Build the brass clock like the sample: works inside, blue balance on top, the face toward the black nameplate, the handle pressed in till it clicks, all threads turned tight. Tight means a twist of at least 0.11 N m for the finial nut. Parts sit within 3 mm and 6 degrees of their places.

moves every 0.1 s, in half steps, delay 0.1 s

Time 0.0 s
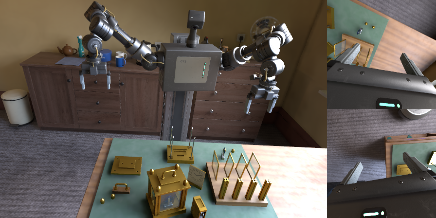C530 R424620496500600500598500517110e415543558 L620626470500600500598500518110e645549528

hold
R500496500 L500496500
R500484500e500484500 L500484500e500484500
R500468500e500468500 L501468502e502468499
R501454502e501456502 L501454502e500456500
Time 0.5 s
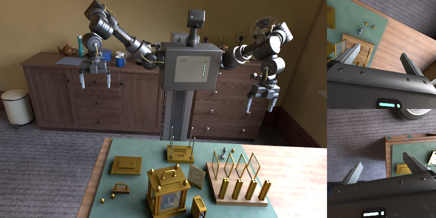C530 R424617496500600500598500517110e415539558 L620622470500600500598500518110e645545528

R501446502e505452502 L501448502e496452501
R500452500e503456501 L500452500e496454501
R500458500e500458500 L500456500e498458501
R500462500e500460500 L500462500e502460499
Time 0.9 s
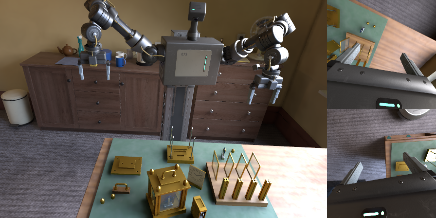C530 R424607496500600500598500517110e416531558 L620612471500600500598500518110e645537528

R500462500e500460500 L500462500e502462499
R501460502e500460500 L502460499e500460500
R501460502e498460501 L502460499e500460500
R500466500e496464500 L500466500e504462499
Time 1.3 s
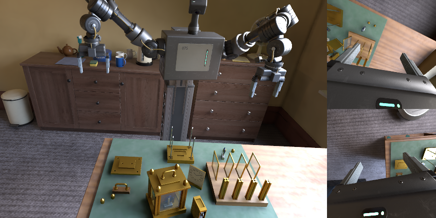C530 R424597496500600500598500517110e416520558 L620602470500600500598500518110e645526528

R500476500e495472498 L500476500e506470498
L500492500
hold
hold
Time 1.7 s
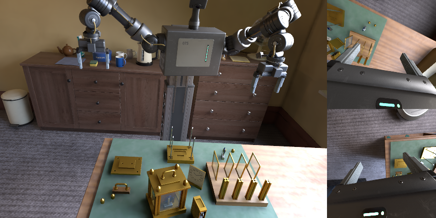C530 R424594496500600500598500517110e415517558 L620599470500600500598500518110e645522528

hold
hold
L489520498500504500500
L476548494500506500460
L465574487500510500460
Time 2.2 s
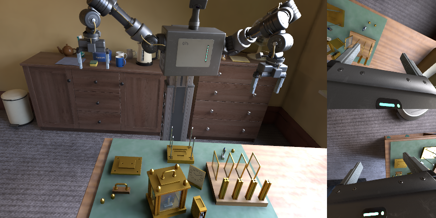C530 R424594496500600500598500517110e415517558 L619601470500600500599500516110e645523527

L455594483500514500460
L451604482500516500460e477556455
L449608483500516500460e471560456
L447608484498516501460e472578453
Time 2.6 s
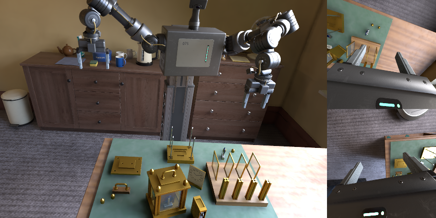C530 R424594496500600500598500517110e415516558 L608624466500600501600500505066e640538515

R500500500 L449606483498516501472e471582457
L449608483498516501500
L449608483500514500500
L451606484500514500500
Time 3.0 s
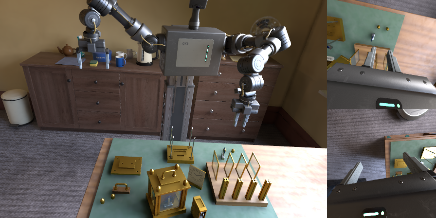C530 R424594496500600500598500517110e415517558 L598645463500600500600500494031e634552508

L456598486498514501500e459586477
L473578491498510501500
L488556496
L497526499498502501500
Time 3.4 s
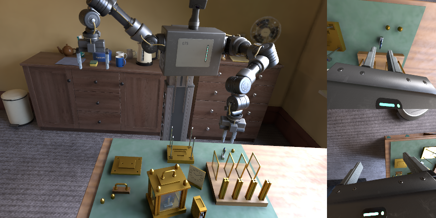C530 R424594496500600500598500517110e415517558 L589666460500600500599500485031e624569503

hold
L500498500
hold
L500502500
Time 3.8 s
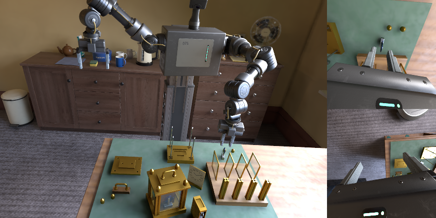C530 R424594496500600500598500517110e415517558 L588669460500600500599500484031e624572503

L500516500
L502530499500498500500
L500536500
L500532500500500500470
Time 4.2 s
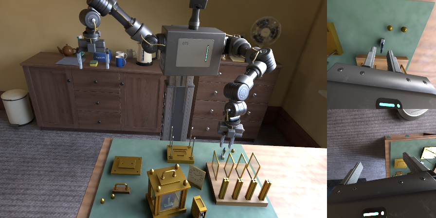C530 R424594496500600500598500517110e415517558 L588673460500600500599500485031e623574503

L500518500500500500500
hold
hold
hold
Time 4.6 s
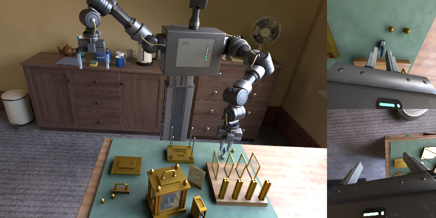C530 R424594496500600500598500517110e415517558 L588677460500600500599500485009e622578502

hold
hold
hold
L504476505500506500500
L507450514500514500500
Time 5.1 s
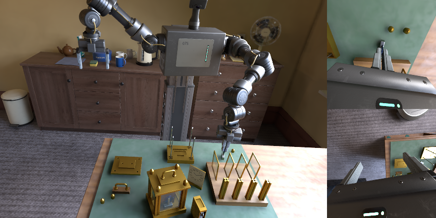C530 R424594496500600500598500517110e415517558 L588677460500600500599500484005e623576503

L515426529500526500500e536430510
L523412545500540500500e548410519
L529400555502548499500
L533398560502552499500
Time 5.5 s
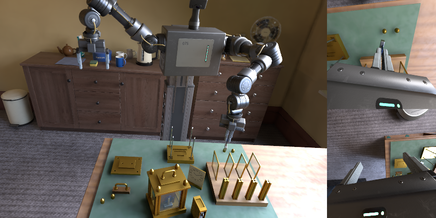C530 R424594496500600500598500517110e415517558 L591663466500600499594500466005e630564505

L534396562503554501500
L534398562503554501500
L532402558502550499500e543416552
L526412552502546499500e534424551
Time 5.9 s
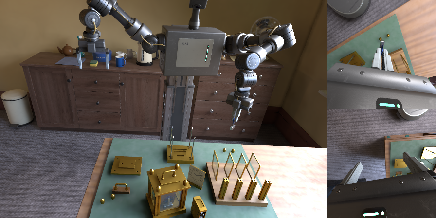C530 R424594496500600500598500517110e415517558 L599640479500600499573500432005e643544514

L519434540502536499500e524446540
L514456527500524500500
L507478512500512500500
hold
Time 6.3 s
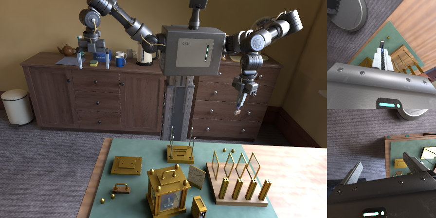C530 R424594496500600500598500517110e415517558 L604625488500600499552499414005e650531523

L500500500
hold
B500500499
B500500493
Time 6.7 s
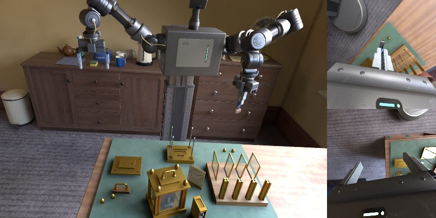C530 R424594496500600500598500517110e415517558 L604625488500600500551500414005e650531523

B500500481
R498500501 B500500466
L496498500 B500500454
R495502504 L494498500 B500500444
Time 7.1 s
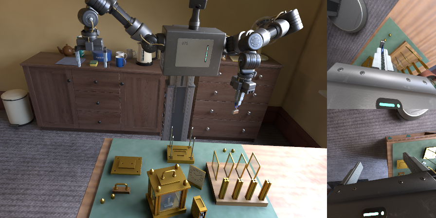C530 R419594503500600500599500512110e413517565 L598625485500600500546500411005e645531518

B500500435
R499498503 B500500429
R499498503 B500500427
B500500428
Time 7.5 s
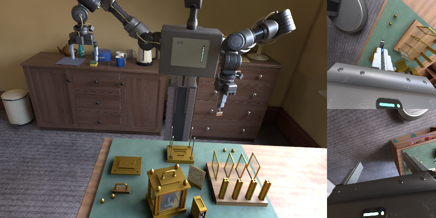C530 R401594530500600500600500493110e408517592 L573625477500600500528500404005e627531500

B500500429
B500500434
B500500442
B500500452
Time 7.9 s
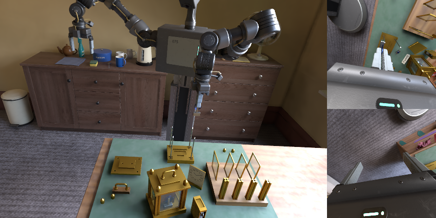C530 R389594563500600500596500471110e409517622 L546625474500600500507500400005e603531485

R504498499 B500500463
R503498497 B500500477
L504500499 B501500490
R502500495 B508500498
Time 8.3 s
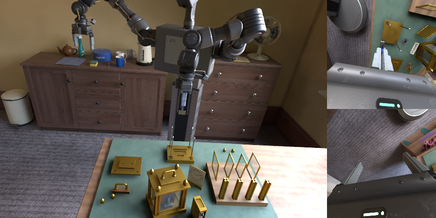C530 R385594582500600500592500460110e412517638 L530625476500600500495500400005e588531479

B521500501
B536500501
B547500501
B553500500
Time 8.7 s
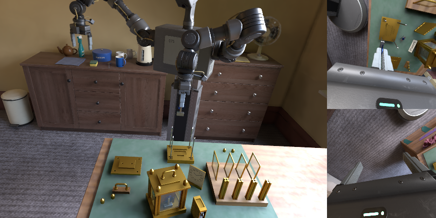C530 R383594575500600499592500460110e408517630 L528624469499600499495499400005e585531471

B553500500
B547500500
B535500500
B520500500
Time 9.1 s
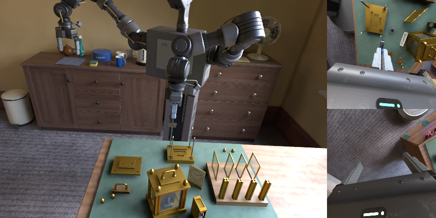C530 R372595552500600500592500460110e400517609 L518625446500600500495500400005e576531451

B506500496
B499500484
R504496509 B499500469
R500500506 B500500462
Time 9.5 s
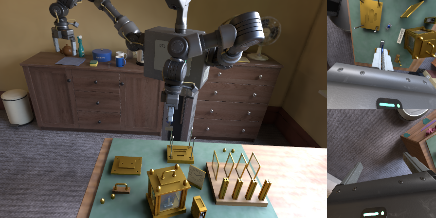C530 R371594551500600500591500458110e398517607 L514625442500600500493500400005e572531445

B500500470
R497502497 B500500487
R502498495
hold
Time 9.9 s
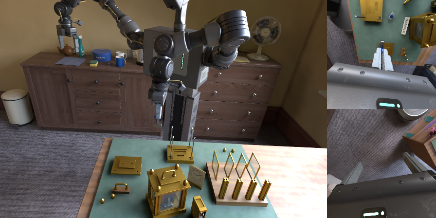C530 R369595565500600500587500451110e402517618 L502625445500600500485500401005e561531442

hold
hold
hold
L522506509500496500500
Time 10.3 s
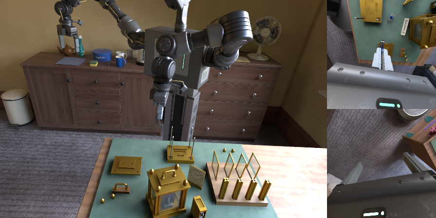C530 R370594564500600500587500451110e402517618 L504625444499600500485500401005e562531442

L552516515500492500500
L583526522500488500500
L603536530502484499500
L602550532502484499500e576530480
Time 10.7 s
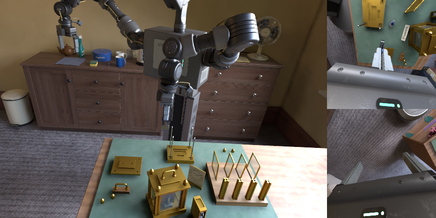C530 R370594564500600500587500451110e402517618 L517629448500600499492499400005e575535439

L590562530502486499500e561536481
L555566520502492499500e527542481
L522568509
L506566500499498498500
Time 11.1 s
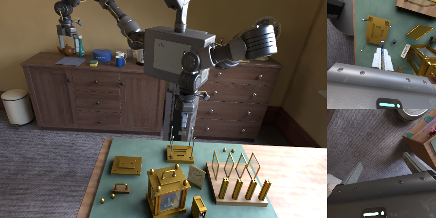C530 R370594564500600500587500451110e402517618 L532641453499600500501500400005e583541435

L502564499
L500560500
L500560500
L500556500
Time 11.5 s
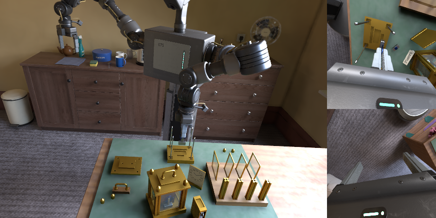C530 R370594564500600500587500451110e402517618 L533657453500600500501500400005e578555431

L500550500
L500542500e503552490
L500536500
L500520500
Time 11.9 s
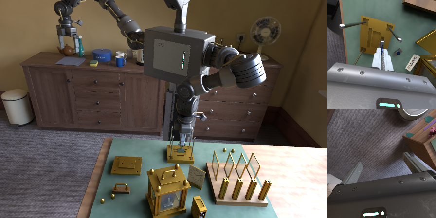C530 R369594564500600500587500451110e402517618 L533668453500600500502500400005e578566429

L500506500
L501500502
hold
hold
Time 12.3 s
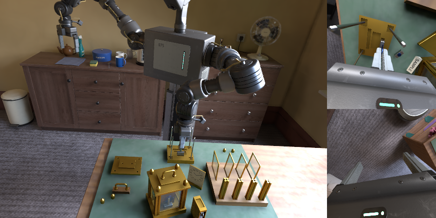C530 R370594564500600500587500451110e402517618 L533670453500600500501500400005e577567428

L502502499
L502506499
L502508499
L500508500
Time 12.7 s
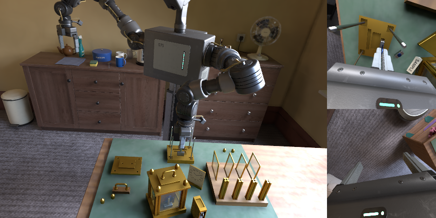C530 R370594564500600500587500451110e402517618 L533670453500600500501500400005e578567428

L500508500
L500508500
L500508500
L500506500
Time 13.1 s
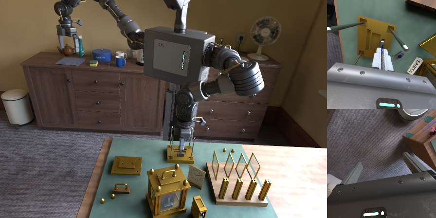C530 R370594564500600500587500451110e402517618 L533672453500600500502500400005e577569428

L500504500501500502500
hold
hold
L498500501500500500511
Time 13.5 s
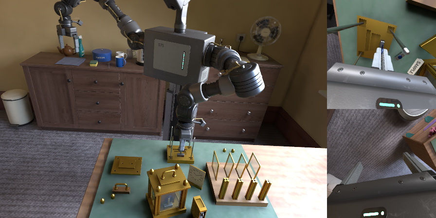C530 R370594564500600500587500451110e402517618 L533673453500600500502500400005e578570428

hold
hold
hold
hold
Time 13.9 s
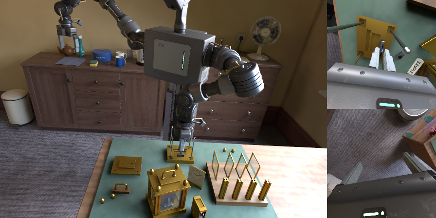C530 R370594564500600500587500451110e402517618 L533673453500600500502500400016e577570428

hold
L502474499500502500500
L502446499500506500500
L502420493500518500500
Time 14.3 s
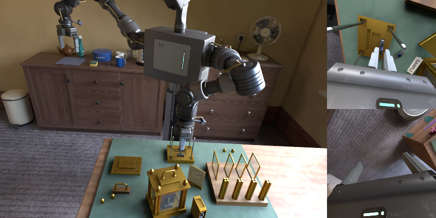C530 R370594564500600500587500451110e402517618 L533669453500600500500500400016e578568428

L501404480500532500540e527422515
L506400459500550500540e538418522
L509408439499566498540
L512428423501580497540
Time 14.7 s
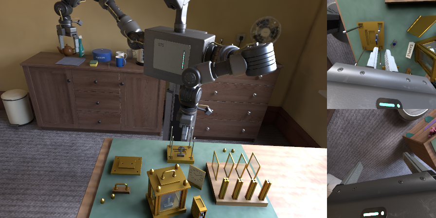C530 R370594564500600500587500451110e402517618 L534649446500600500470500404027e585552432

L512448408502592499540
L513468403500598500531e519480510
L512482401498600501500e505484507
L513492403498600501500e493490503
